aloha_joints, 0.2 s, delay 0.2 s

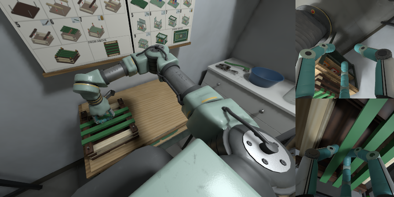R joints 94 19 -101 102 -123 97 61, 480 -42 237, 8 -3 -100, -99 10 -8, 16, tips 0 -23 147, 8 10 142, -6 10 142. L joints 122 88 -115 134 134 -115 -23, 301 402 297, 0 0 -100, 29 96 0, 49, tips 0 33 147, 28 -17 146, -28 -16 147. Torso joints 427. Base. Head -34 46. Camera 92 -44 713, 57 -40 -72, -57 -82 0
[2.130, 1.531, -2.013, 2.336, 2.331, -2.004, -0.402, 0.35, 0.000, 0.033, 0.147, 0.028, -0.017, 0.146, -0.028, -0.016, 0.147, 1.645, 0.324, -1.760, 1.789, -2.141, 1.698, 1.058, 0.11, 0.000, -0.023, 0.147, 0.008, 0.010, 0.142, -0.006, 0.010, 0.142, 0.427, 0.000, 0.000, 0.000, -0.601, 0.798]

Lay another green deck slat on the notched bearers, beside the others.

[2.130, 1.530, -2.013, 2.336, 2.331, -2.004, -0.401, 0.35, 0.000, 0.033, 0.147, 0.028, -0.017, 0.147, -0.028, -0.017, 0.147, 1.641, 0.329, -1.762, 1.791, -2.142, 1.694, 1.056, 0.00, 0.000, -0.011, 0.142, 0.008, 0.006, 0.141, -0.007, 0.006, 0.141, 0.427, 0.000, 0.000, 0.000, -0.600, 0.797]
